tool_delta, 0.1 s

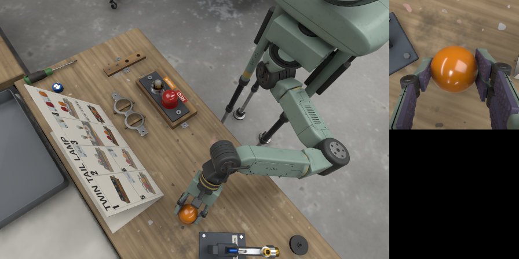R 75 799 85, -29 83 -47, -85 0 53, 54. Camera 1714, 10 90 42, 99 -11 0

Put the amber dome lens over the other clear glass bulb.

R508511451500499500490
